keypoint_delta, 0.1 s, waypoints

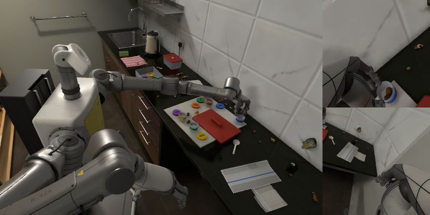R 12 540 295, 0 100 0, 100 0 0, 104, tips 9 -10 133, 25 112 135, 6 113 135, -11 113 131. L 512 773 965, 0 100 -1, -94 0 -35, 30, tips 15 -28 134, 26 -74 136, 7 -74 135, -11 -44 71. Base. Camera 855, 2 61 79, 100 -4 0

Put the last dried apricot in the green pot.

R500500501500499499500499498i500500500 L474493509496501498505501500t500501500i500500500m500500500r500500500 B500500500
